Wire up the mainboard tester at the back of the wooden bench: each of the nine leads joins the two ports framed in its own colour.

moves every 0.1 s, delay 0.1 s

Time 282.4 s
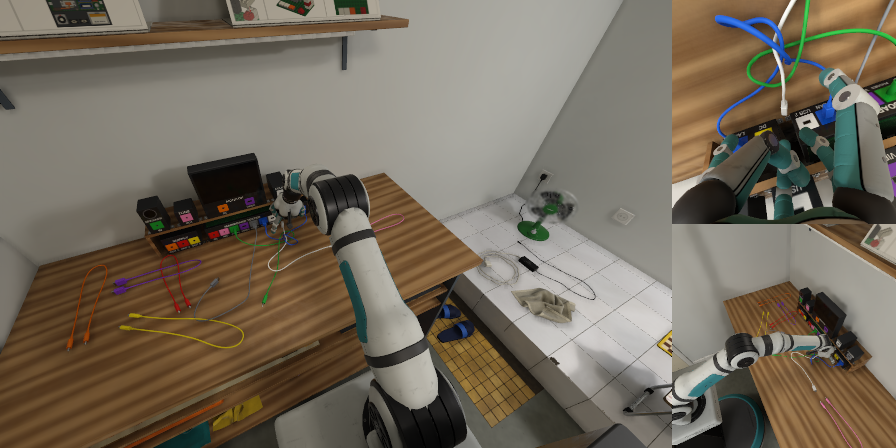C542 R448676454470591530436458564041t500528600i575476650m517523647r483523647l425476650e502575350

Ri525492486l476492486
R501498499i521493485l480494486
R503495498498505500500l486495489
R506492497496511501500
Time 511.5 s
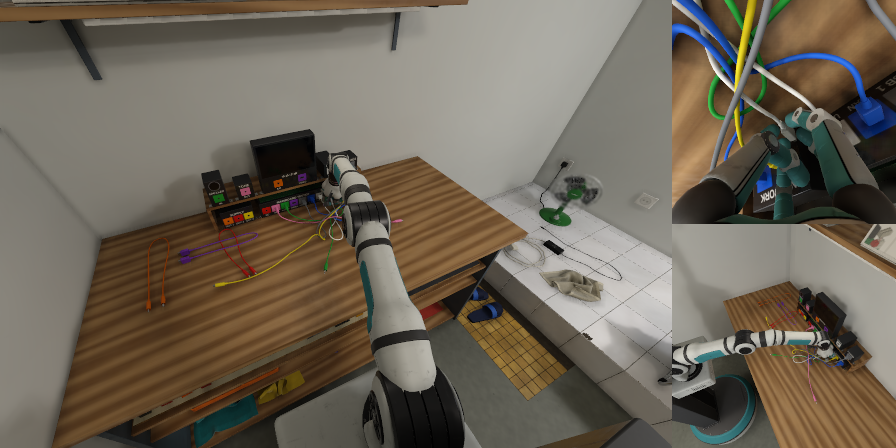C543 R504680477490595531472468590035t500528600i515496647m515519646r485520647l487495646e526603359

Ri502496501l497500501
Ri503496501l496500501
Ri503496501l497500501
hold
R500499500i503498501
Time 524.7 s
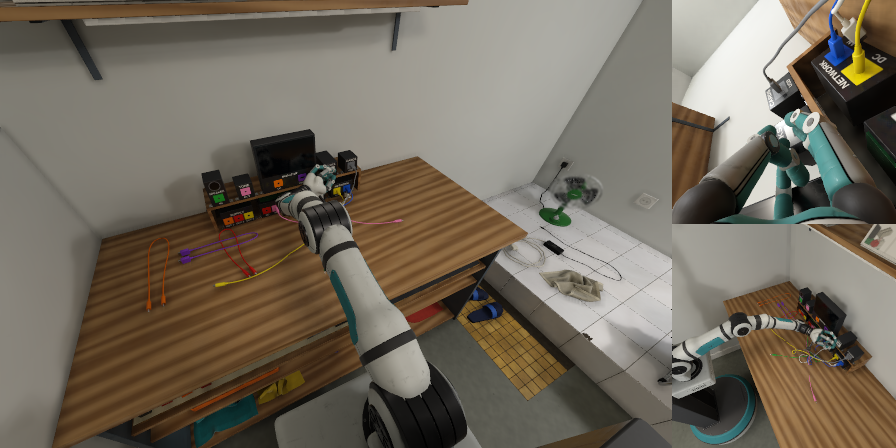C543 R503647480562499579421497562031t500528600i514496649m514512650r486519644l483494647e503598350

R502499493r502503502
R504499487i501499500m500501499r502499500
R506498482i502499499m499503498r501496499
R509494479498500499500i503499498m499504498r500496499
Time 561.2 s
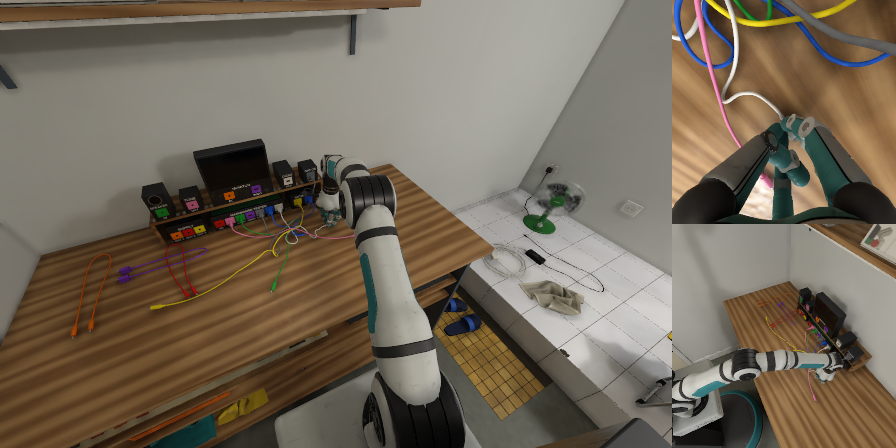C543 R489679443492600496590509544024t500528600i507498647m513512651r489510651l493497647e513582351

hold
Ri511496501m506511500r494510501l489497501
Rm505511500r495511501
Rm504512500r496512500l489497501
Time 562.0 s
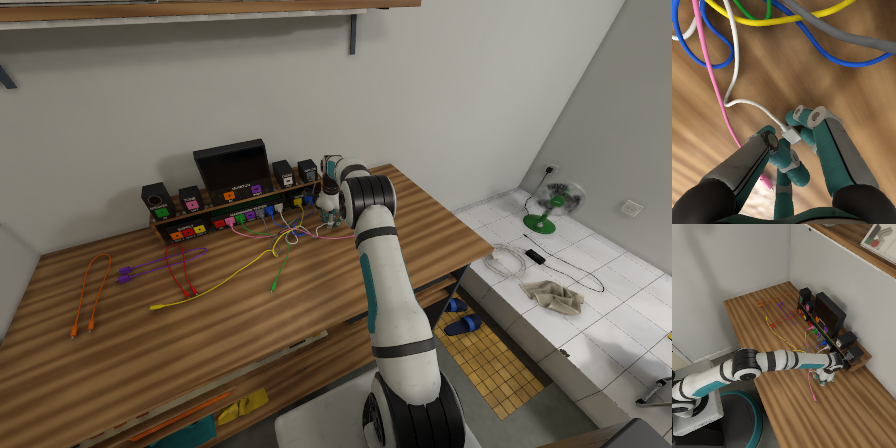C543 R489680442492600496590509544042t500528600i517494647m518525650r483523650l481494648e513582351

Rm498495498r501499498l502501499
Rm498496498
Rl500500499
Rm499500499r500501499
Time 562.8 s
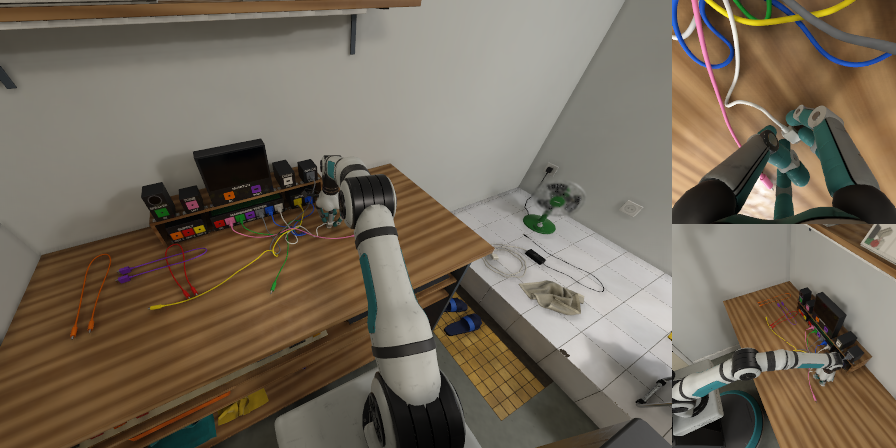C543 R489679442492600497590508544039t500528600i517494646m516522648r484522648l483494647e512582350

R497501497506500488500
R497502498506500488500
R498500499504500492500
hold
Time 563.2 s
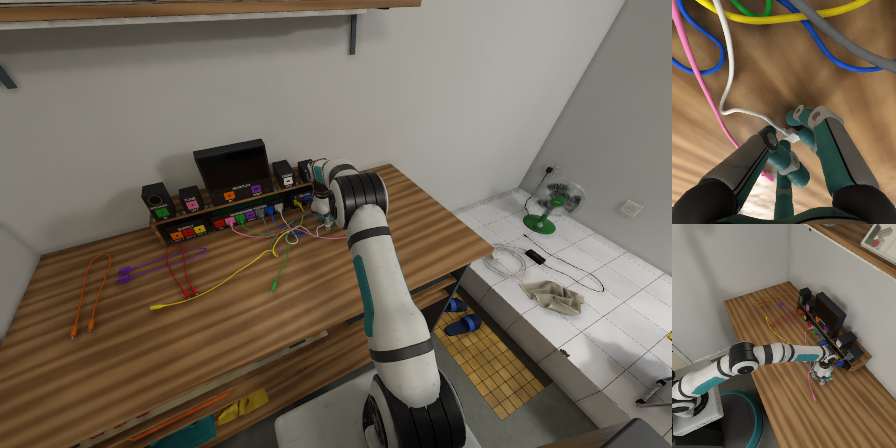C543 R488681442510599505589489544040t500528600i517494646m516523647r483523647l483494647e508579348

hold
hold
hold
hold
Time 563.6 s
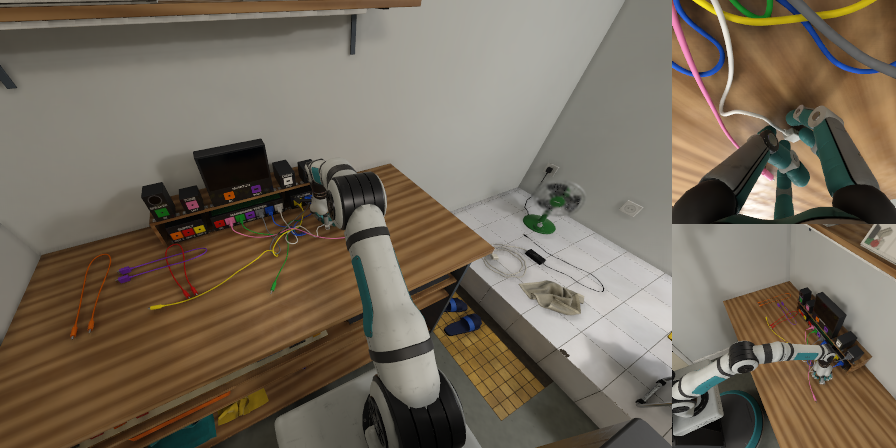C543 R488680442511599506589488543040t500528600i517494646m516523647r483523647l483494647e507579347

Rm494492500r506491500
Rm493490501r507490501
Rm493490500r507490500
Rm492491500r508491500
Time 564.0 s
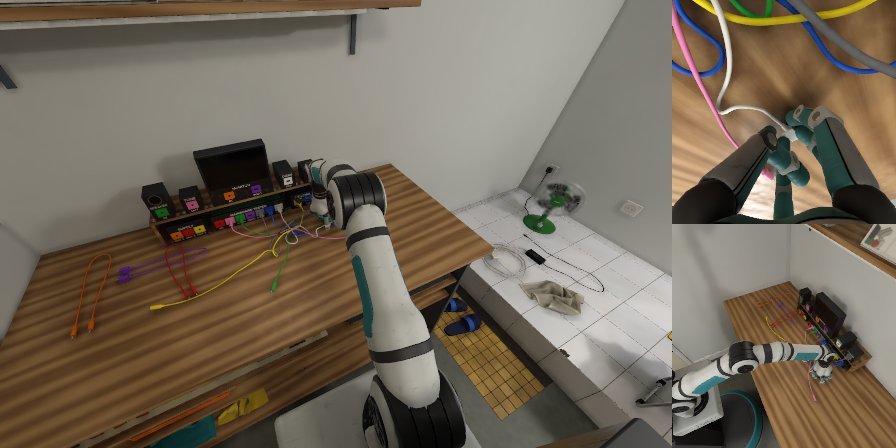C543 R488680442511599506589488543033t500528600i517494646m514518648r486518648l483494647e507579347

Rm491492499r509492499
R501500499m489492498r511493498
Rm487491495r515491495
Rm487492494r515493494
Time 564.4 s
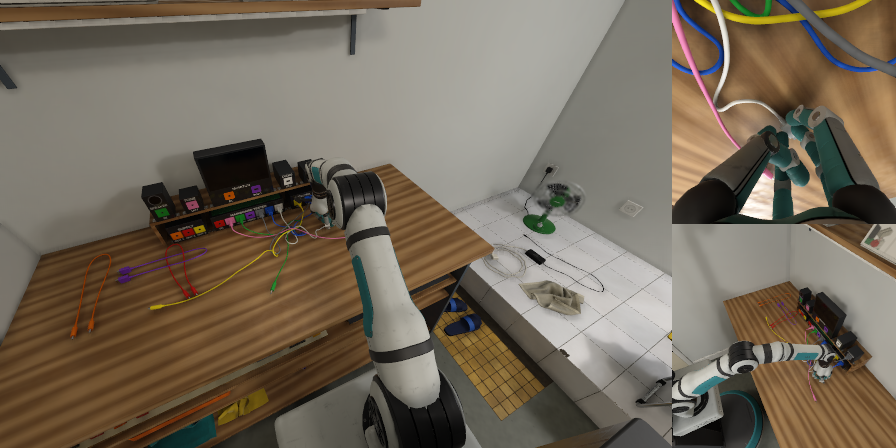C543 R488680442511599506589488543025t500528600i517494646m512512651r488512650l483494647e507579348

Rm487494494
Rm486497495r513498496
hold
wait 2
Rm506511501r494510501
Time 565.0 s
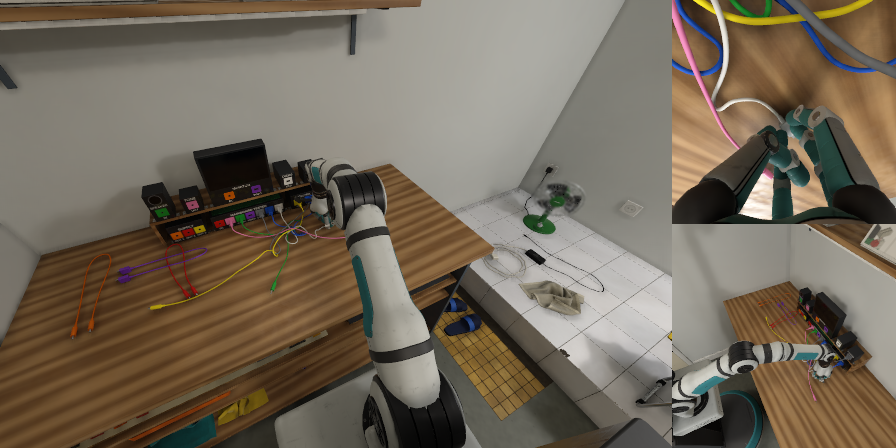C543 R488680442511599506589488543022t500528600i517494646m512509650r489508650l483494647e507579348

Rm505511501r495511501
Rm504512501r496511501
Rm505511500r495511500
Rm503505499r496506499
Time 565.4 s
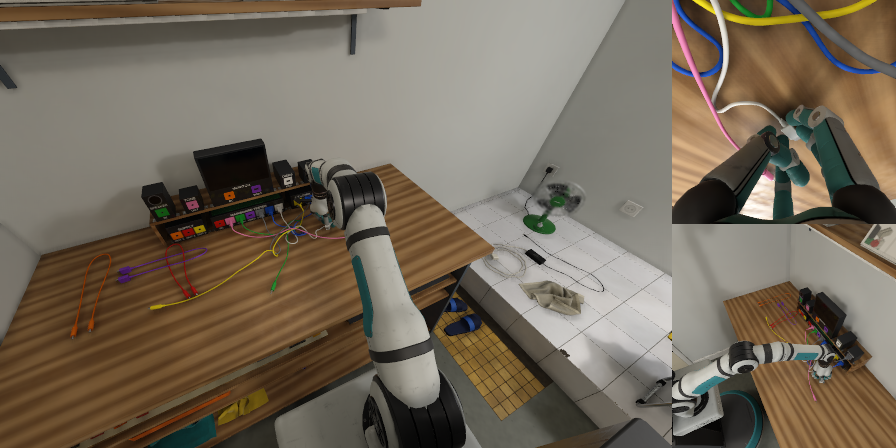C543 R488681442511599506589488543035t500528600i517494646m516519651r485518651l483494647e507579348

Rm501499500r498501500
Rm499499499r500500499
Rm499500498r501500498
Rm499501497r501501497
Rm500502498
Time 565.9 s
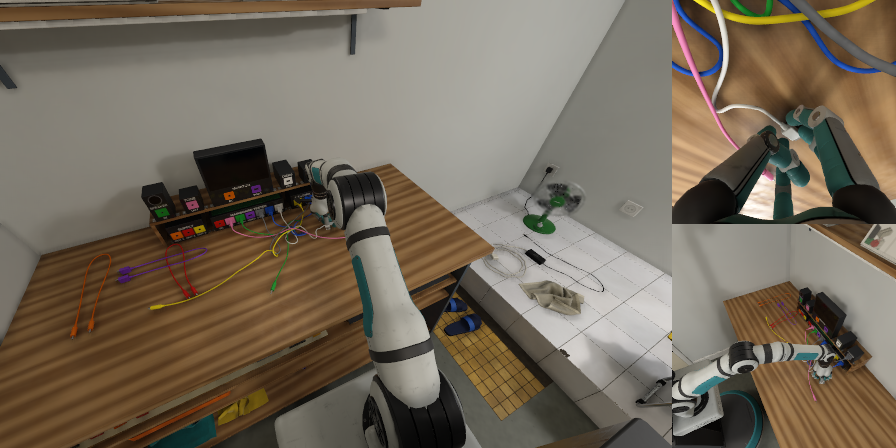C543 R488681442511599506589488543038t500528600i517494646m517521649r483521649l483494647e507579348

hold
Rr500501499
Rm500501499
R501500499
R501501499500499499500
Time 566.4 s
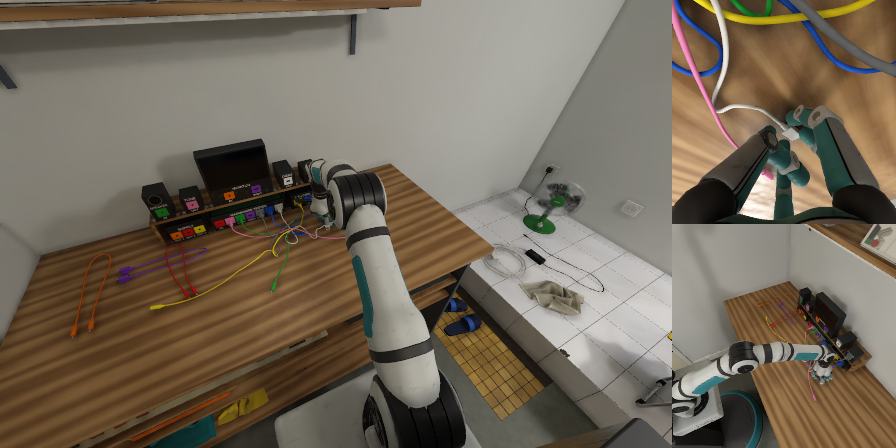C543 R488681442511599506589488543040t500528600i517494646m517522647r483522647l483494647e507579348

R501501499
R500501499500499499500
R501501498501499499500
R501501498501498499500
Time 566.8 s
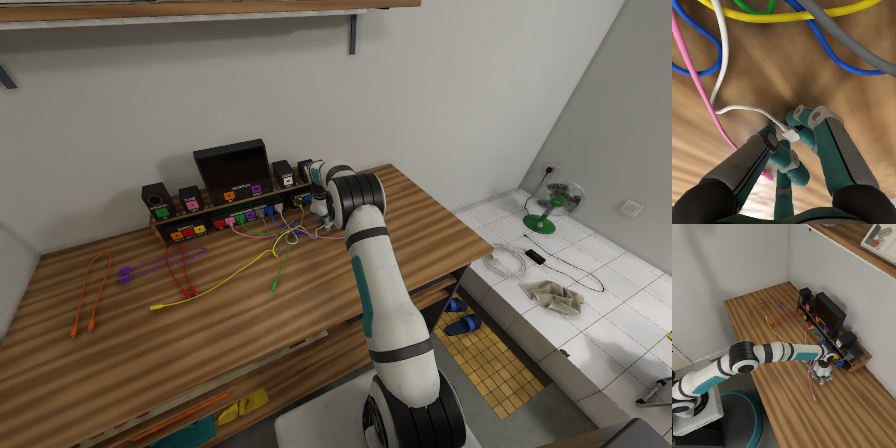C543 R488681442512599506589487545040t500528600i517494646m517523646r483523647l483494647e507579348

hold
hold
hold
hold
hold
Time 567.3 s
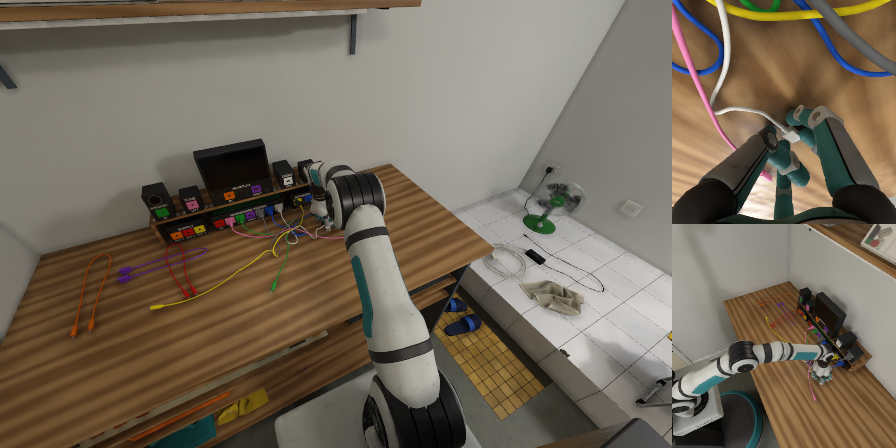C543 R488682442513599507588486546040t500528600i517494646m517523646r483523647l483494647e506579347

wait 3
Ri492503500l508502500
Ri489504499l511503499
Ri491503500l511503499
Rl511504498
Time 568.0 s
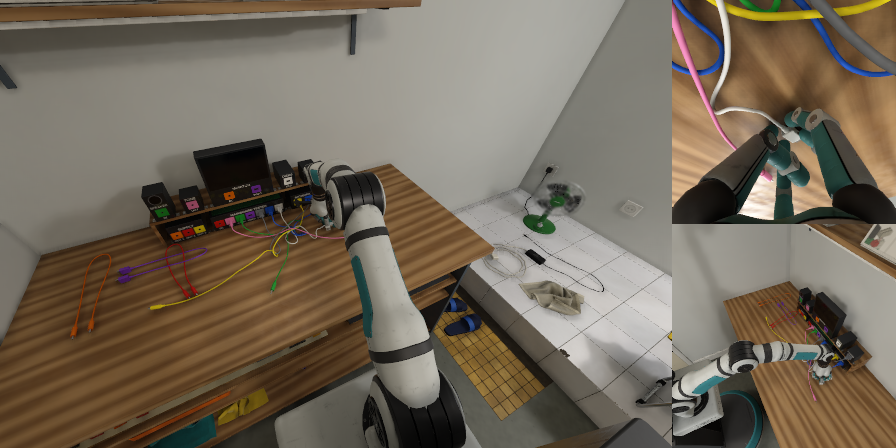C543 R488682442513599507588486546040t500528600i515495647m517523646r483523647l485495647e506579347

Ri497501500
Ri495501498l508503497
Ri492500497l508502496
Ri490499495l507502494
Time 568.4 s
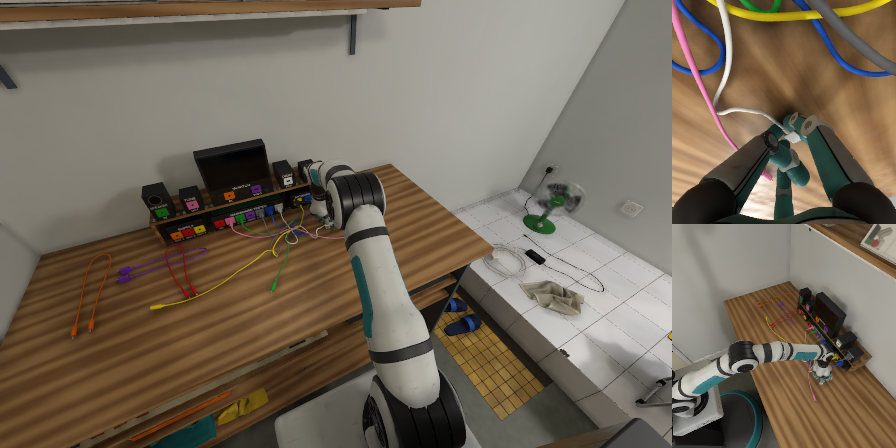C543 R488682442513599507588486546040t500528600i510498648m517523646r483523647l493498648e506579347

Ri488499494l503500496
Ri487498492l500498498
R501500499i487498491l501498497
hold
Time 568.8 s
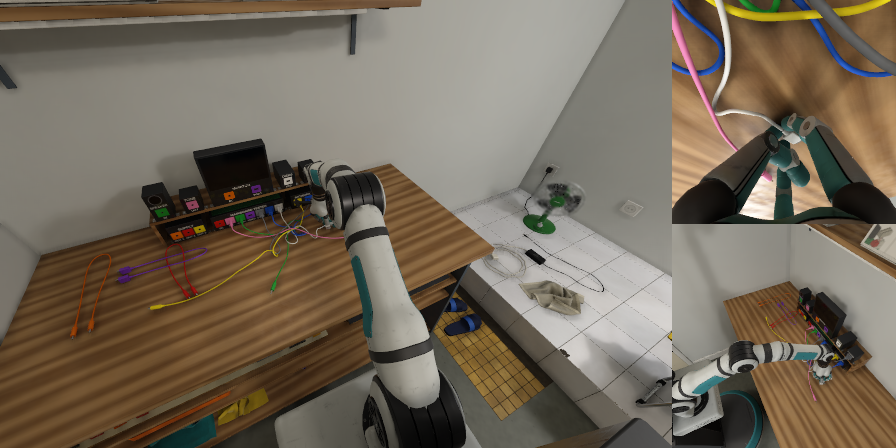C543 R488682442513599507588486546040t500528600i508498647m517523646r483523647l491498647e506579347

Ri505501503l502501500
hold
hold
Rl504501499
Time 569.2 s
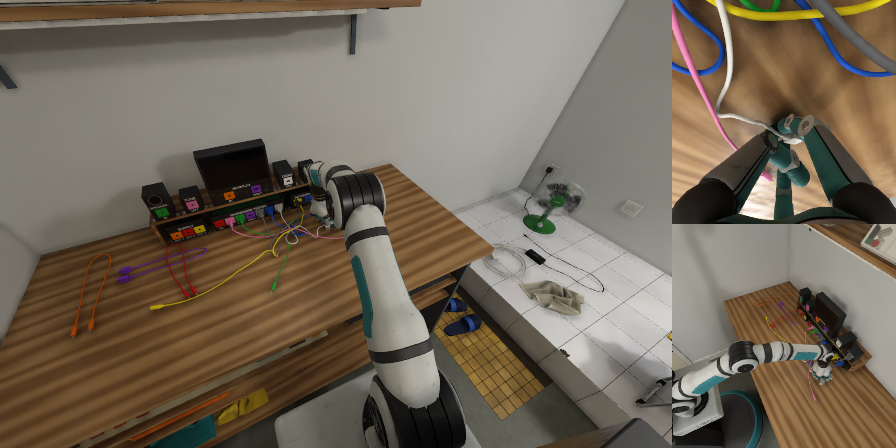C543 R488682442513599507588486546040t500528600i505497645m517523646r483523647l490497647e506579347

Rl504501499
Rm496495500r504495500
Rm493491501r507491501l501500500
Ri501501500m493491500r507491500l499499500
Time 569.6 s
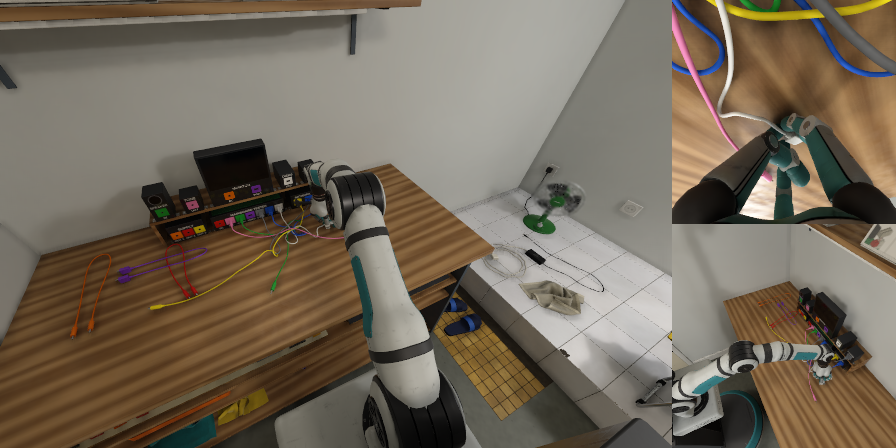C543 R488682442513599507588486546040t500528600i507497647m517523646r483523647l493498647e506579347

Rm492491500r507491500l498499500
Rm491492499r509492499l497499500
Rm489493499r511493499
Ri498502499m486493497r515493497l499502499
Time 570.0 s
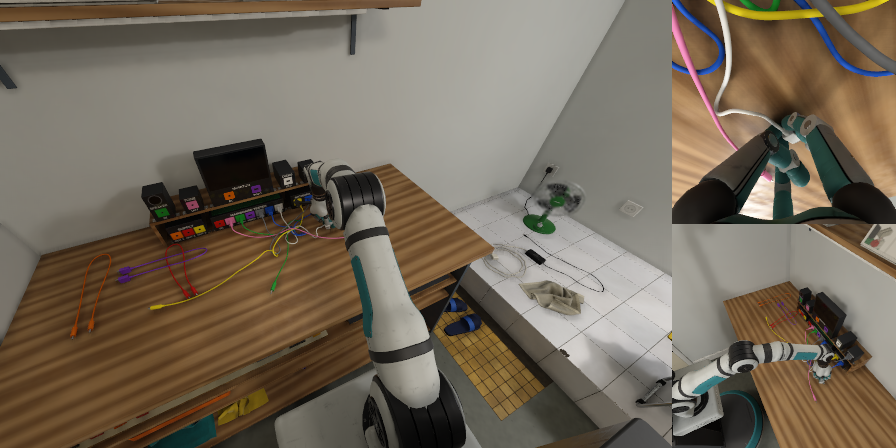C543 R488682442513599507588485546030t500528600i509497647m514515650r485515650l491496647e506579347

Ri495503498m484493495r516493495l502503498
Ri493503497m484494495l505504498
hold
hold
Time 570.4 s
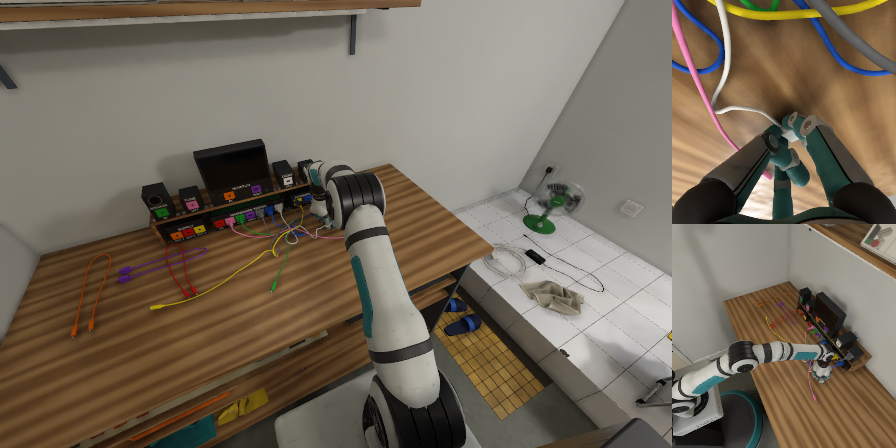C543 R488681442513599507588485546028t500528600i509497648m514513652r486513652l490497647e506579347

R500500499i497500498l504500499
R500499499i496501497l506500498
R500498499i494501495l508500497
R500496499i493502494l509501495
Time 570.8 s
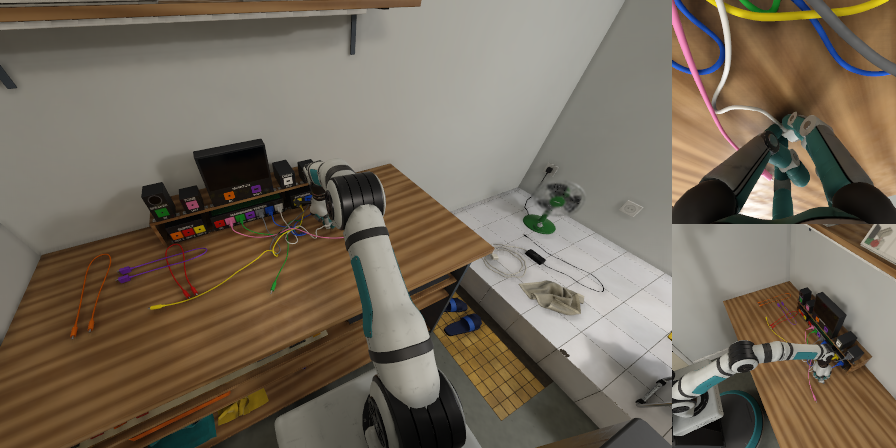C543 R488681442513599507588485546028t500528600i510497648m514513652r486513652l491497648e506579347

R499494498i490503493l510502494
R499491498i488504492r515496495l510503493
R498489498
R498487498
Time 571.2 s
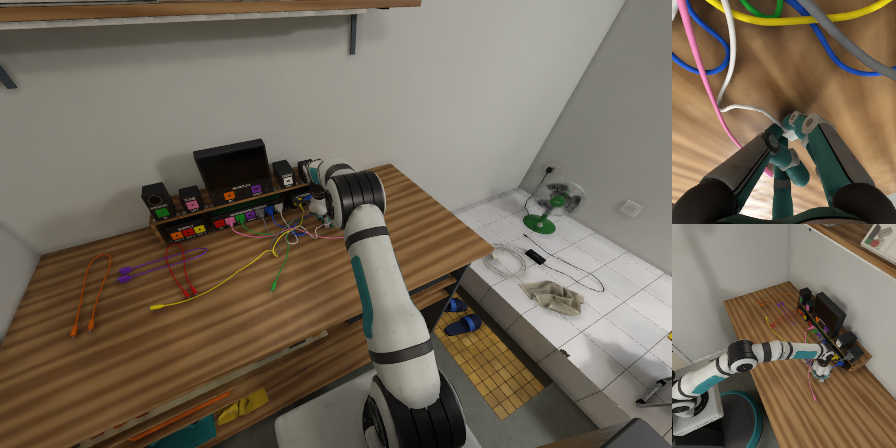C543 R488680441513599507588486546028t500528600i510497647m514513652r486512651l492497647e506578346

R498487498
R498488498
R499492499
hold
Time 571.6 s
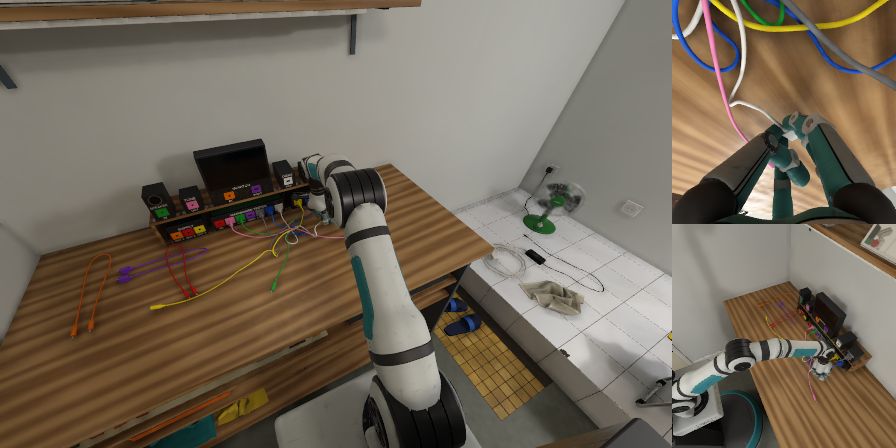C543 R487675441513599507588486546028t500528600i510497646m514513652r486513652l492497647e506575345

hold
hold
hold
R500489499501496500500
